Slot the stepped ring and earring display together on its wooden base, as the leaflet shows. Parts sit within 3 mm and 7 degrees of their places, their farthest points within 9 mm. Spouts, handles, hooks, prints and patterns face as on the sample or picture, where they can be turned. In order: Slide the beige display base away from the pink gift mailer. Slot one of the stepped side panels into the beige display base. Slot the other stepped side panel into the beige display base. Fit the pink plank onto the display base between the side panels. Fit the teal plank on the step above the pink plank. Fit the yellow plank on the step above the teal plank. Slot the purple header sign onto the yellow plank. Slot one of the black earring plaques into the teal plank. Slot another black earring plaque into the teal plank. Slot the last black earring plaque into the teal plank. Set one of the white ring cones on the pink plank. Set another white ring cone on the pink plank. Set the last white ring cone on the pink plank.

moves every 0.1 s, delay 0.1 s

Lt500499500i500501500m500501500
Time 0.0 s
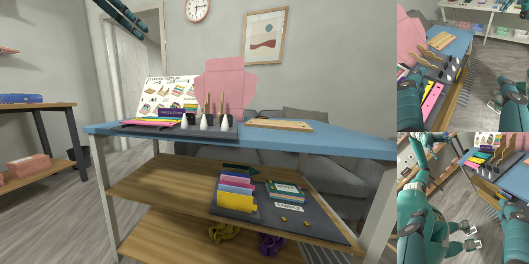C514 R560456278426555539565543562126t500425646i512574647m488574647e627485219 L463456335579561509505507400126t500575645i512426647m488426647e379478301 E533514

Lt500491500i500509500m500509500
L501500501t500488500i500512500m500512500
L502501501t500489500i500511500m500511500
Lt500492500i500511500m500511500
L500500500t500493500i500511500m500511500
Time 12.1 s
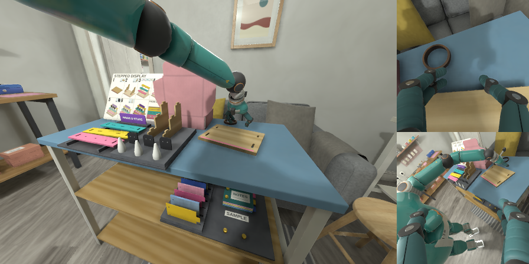C523 R566459260437555555578543546126t500425646i512574647m488574647e610478174 L551553406531580552577511437060t500539645i512462647m488462647e475480336 E546523

L498507498
L497503496
L496501494
L496501495
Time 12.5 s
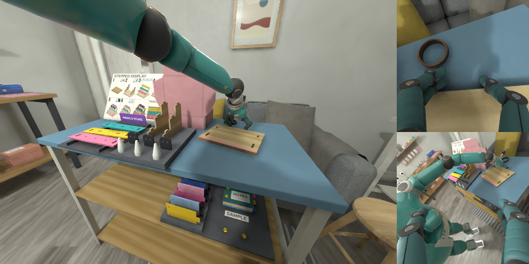C523 R566459260437555555578543546126t500425646i512574647m488574647e610478174 L550556405532579552577511437060t500539645i512462647m488462647e474481336 E546523

L498501497
hold
hold
hold
hold
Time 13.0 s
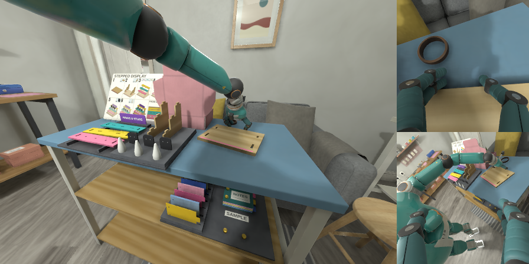C523 R566459260437555555578543546126t500425646i512574647m488574647e610478174 L549556404532579552577511437059t500539645i512462647m488462647e473480337 E546523

L497500496500499501500
L495499491t500501501
L493499486500499500500
L492499482500499500500
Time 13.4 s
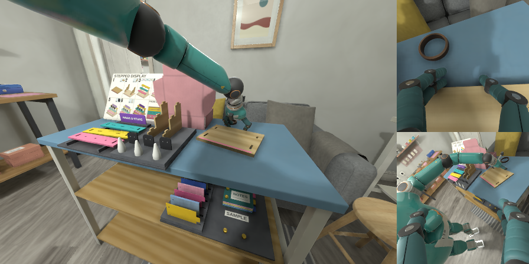C523 R566459260437555555578543546126t500425646i512574647m488574647e610478174 L548556402531580552577511438060t500539645i512462647m488462647e471479338 E546523

L490499479500498500500t500501500
L489500476
L489500475499498500500
L488500475499498500500
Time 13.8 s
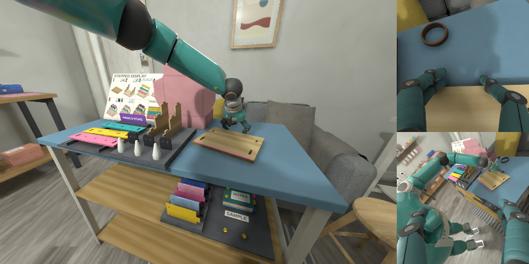C523 R566459260437555555578543546126t500425646i512574647m488574647e610478174 L544556392530579553579511439061t500540646i512462647m488462647e464475340 E546523

L488500476500498500500
L489500476500498500500t500499500
L490501477500498500500e493494501
L491501480500498501500e495495501
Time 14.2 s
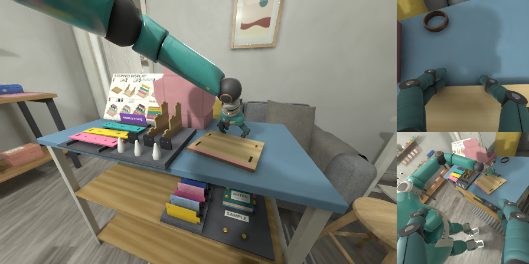C523 R566459260437555555578543546126t500425646i512574647m488574647e610478174 L539556383529579554581510442061t500540646i512462647m488462647e458473341 E546523

L493500485499498501500e495497501
L495500490t500500499e496499501
L497496495m500501499e497497500
L500492499t500500499e498495500
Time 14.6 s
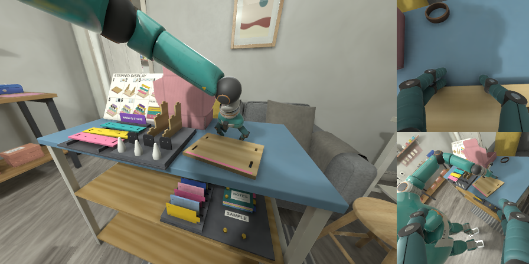C523 R566459260437555555578543546126t500425646i512574647m488574647e611478174 L536556376526580554582511444060t500539646i512462647m488461647e456471341 E546523

L501487501e498492500
L501485501m500500501
L500489501t500500501
hold
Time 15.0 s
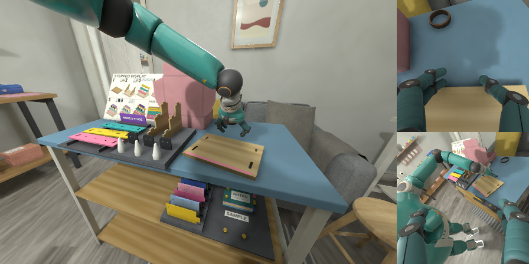C523 R566459260437555555578543546126t500425646i512574647m488574647e610478174 L536550376527580554582511444060t500539645i512462647m488462646e455469342 E546523

hold
hold
L500492500t500496500i500504500m500504500
L498484500t500488500i500512500m500512500
L490481501t500488500i500512500m500512500
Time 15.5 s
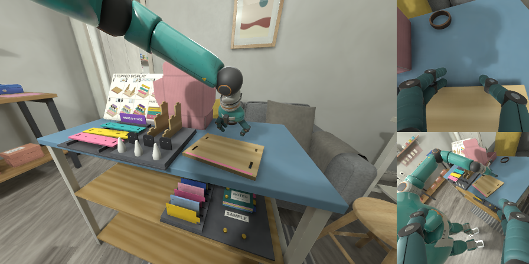C523 R566459260437555555578543546126t500425646i512574647m488574647e610478174 L536549376526580554582511444059t500539646i512463647m488463647e454468342 E546523

L479483501500498500500t500487500i500512500m500513500
L467483501500496499500t500494500i500504500m500504500
L457482501499494499500t500492498i500506499m500506499
L451481501498492499500t500496500i500504500
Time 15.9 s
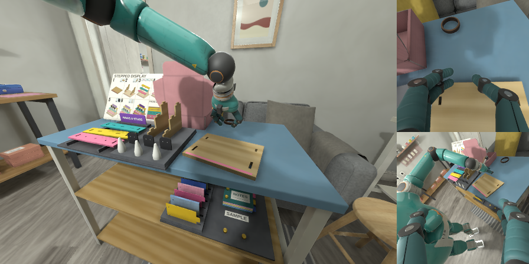C523 R566459260437555555578543546126t500425646i512574647m488574647e610478174 L528541376526580555583510446032t500525646i512475647m488476647e445462341 E546523

L450480501498491499500t500496500i500505500m500505500
L450481502499491499500t500497499i500503499m500503499
L449481502499490499500t500488496i500509497m500510497
L449480502498490499500t500497499i500502499m500502499
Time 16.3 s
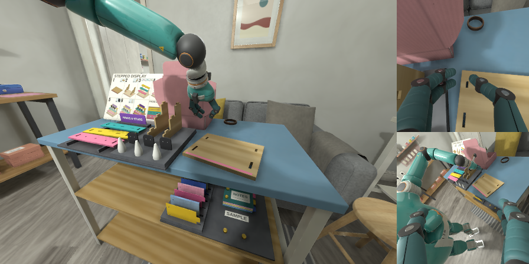C523 R566459260437555555578543546126t500425646i512574647m488574647e610478174 L506533377520580556590508456023t500520645i512480646m488480647e426455338 E546523

L451480501498491499500t500495498i500504499m500504499
L456483501498493499500t500506502i500497502m500496502
L462487501499494500500
L471496501499495500500
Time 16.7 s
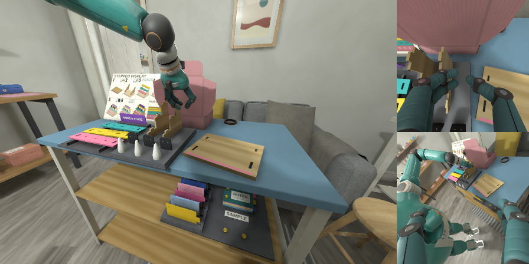C523 R566459260437555555578543546126t500425646i512574647m488574647e610478174 L487525377515581556594505467012t500514643i512484645m488485645e408449329 E546523

L480506501
L489514501
L495516501
L499511500
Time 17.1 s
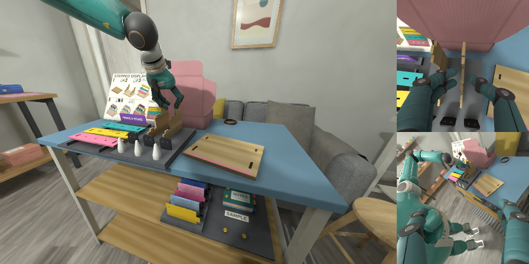C523 R566459260437555555578543546126t500425646i512574647m488574647e610478174 L476525378512582556596504472020t500519645i512481647m488481647e403448325 E546523

hold
hold
L500500500
hold
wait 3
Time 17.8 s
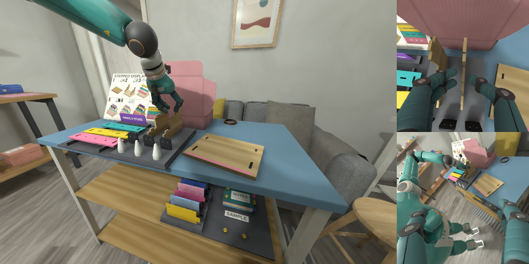C523 R566459260437555555578543546126t500425646i512574647m488574647e610478174 L475529378512582556596505472021t500519645i512481647m488481647e403448325 E546523

L501506501
L502513502
L501521502500499500500
L500524501501499500500
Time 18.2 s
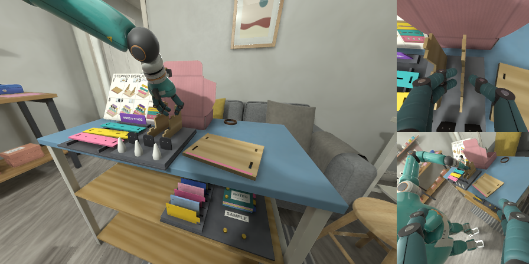C523 R566459260437555555578543546126t500425646i512574647m488574647e610478174 L475532378512582556596505473021t500519645i512481647m488481647e404449327 E546523

L500522500
L500517500e508504505
L500510500e506499502
L500502500500500500500e503498501
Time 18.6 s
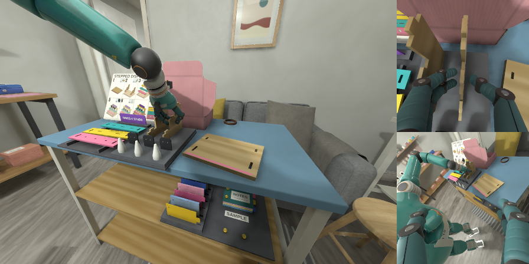C523 R566459260437555555578543546126t500425646i512574647m488574647e610478174 L475541378511582557596505473021t500519645i512481647m488481647e408452329 E546523

Le499501500
hold
hold
Lt500497501i500504500m500504500
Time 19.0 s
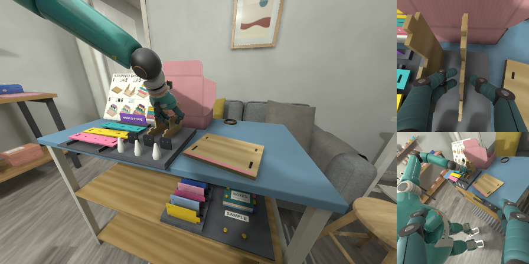C523 R566459260437555555578543546126t500425646i512574647m488574647e611478174 L475541379512582557596505473021t500519645i512481647m488481647e408452330 E546523

Lt500496500i500505500m500505500
Lt500495500i500505500m500505500
Lt500495500i500505500m500505500
Lt500495500i500505500m500505500
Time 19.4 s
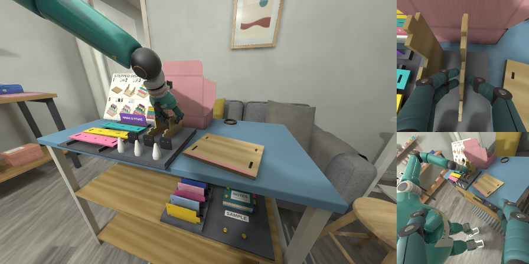C523 R566459260437555555578543546126t500425646i512574647m488574647e610478174 L475541379512582557596505473013t500516645i512485647m488485647e408452330 E546523

Lt500495500i500505500m500505500
Lt500495500i500506500m500506500
Lt500499500i500506500m500506500
Lt500495498i500504498m500504498
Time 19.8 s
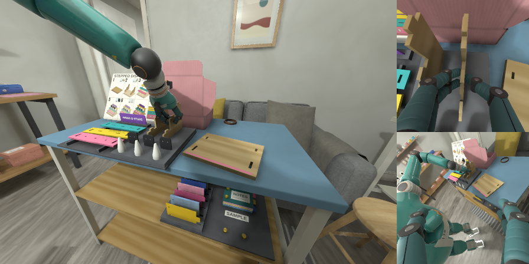C523 R566459260437555555578543546126t500425646i512574647m488574647e611478174 L475541379512582557596505473003t500511646i512490647m488490647e408452330 E546523

Lt500486493i500510495m500510495
Lt500478488i500514492m500515492
Lt500477487i500516492m500516492
Lt500477487i500517491m500517491
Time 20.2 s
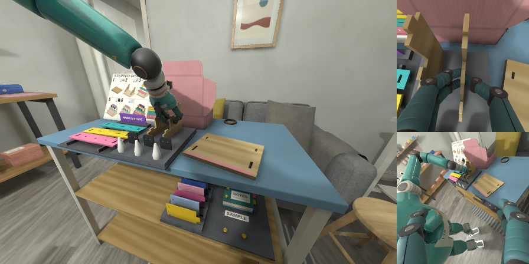C523 R566459260437555555578543546126t500425646i512574647m488574647e610478174 L475541379511582557596505473001t500510645i512492646m488492647e408452330 E546523

hold
Lt500478488
Li500517492m500517492
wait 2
L501495500
L501490499
L503485498
L507484496
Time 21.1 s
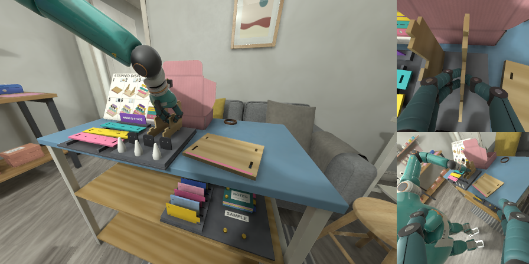C523 R566459260437555555578543546126t500425646i512574647m488574647e610478174 L476539378511582557596505473000t500509645i512492646m488492646e408451329 E546523

L515487492
L523493487500501500500
L532497482500503500500
L540499478500504500500
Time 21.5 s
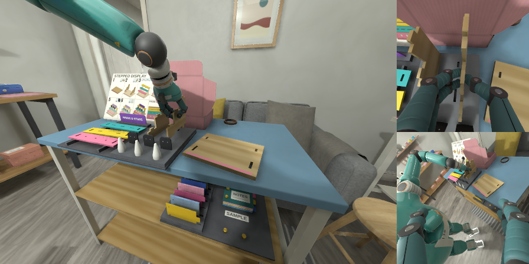C523 R566459260437555555578543546126t500425646i512574647m488574647e611478174 L480534376512582557596505473000t500509645i512492646m488492646e410451330 E546523

L544500475500504500500e533505516
L545500474500505500500
L545500474500505500500
L545501474500505500500
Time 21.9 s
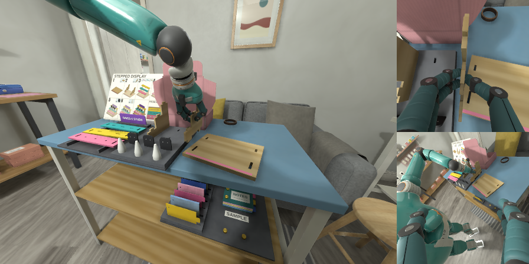C523 R566459260437555555578543546126t500425646i512574647m488574647e610478174 L500534365516581556594505466000t500509645i512492646m488492646e423454336 E546523

L545500475500505500500
L545499475500505500500e545505507
L545500474500505500500e546504504
L544500474500505500500e545506501
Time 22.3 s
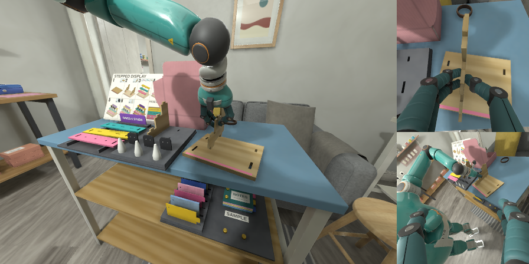C523 R566459260437555555578543546126t500425646i512574647m488574647e610478174 L519534353519582554591505460000t500509645i512492646m488492646e442457341 E546523

L543498476500505500500e542505498
L539501478500504500500e540506496
L532501482500503500500
L523503486
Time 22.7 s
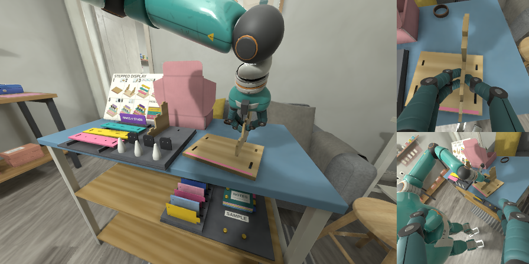C523 R566459260437555555578543546126t500425646i512574647m488574647e610478174 L536534344522582553589506454000t500509645i512492646m488492646e460460340 E546523

L513507492
L505510497
L501508499
hold
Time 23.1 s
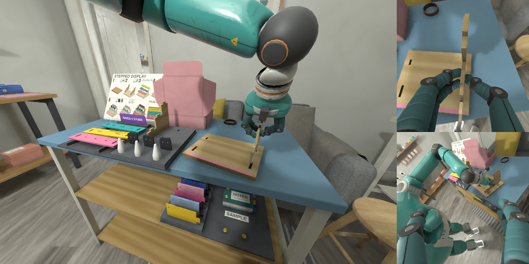C523 R566460260437555555578543546126t500425646i512574647m488574647e610478174 L544536339523582553588506453000t500509645i512492646m488492646e468463339 E546523

hold
hold
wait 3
L500505502500500499500
L500509503
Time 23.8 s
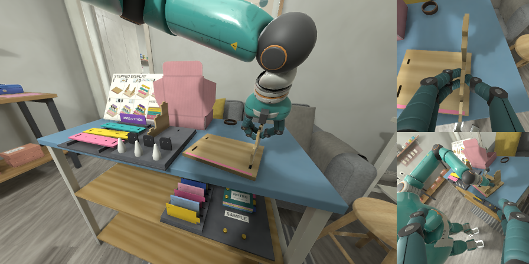C523 R566459260437555555578543546126t500425646i512574647m488574647e610478174 L544538339523582553588506452000t500509645i512492646m488492646e468463339 E546523

L499508503501499499500
L500505501
L500505499500500500500
L500505499
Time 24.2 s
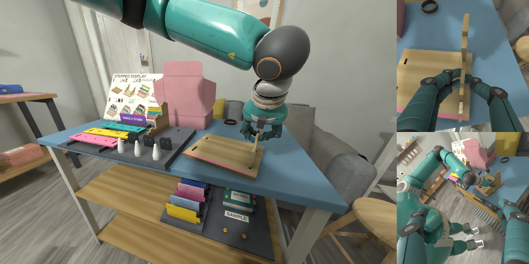C523 R566459260437555555578543546126t500425646i512574647m488574647e610478174 L545541340524581553588505453000t500509645i512492646m488492646e468465339 E546523

L500505500
L500505500
L500505500
L500505500
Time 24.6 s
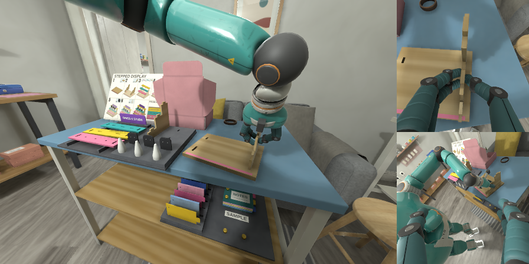C523 R566459260437555555578543546126t500425646i512574647m488574647e610478174 L544543339524581553588505453000t500509645i512492646m488492646e468467339 E546523

L500505500
L500506500
L500508500
L499510500
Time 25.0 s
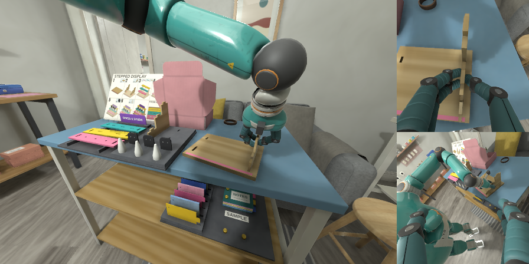C523 R566459260437555555578543546126t500425646i512574647m488574647e610478174 L545544339524581553588505453000t500509645i512492646m488492646e469468339 E546523

L499513501
L499515501
hold
hold
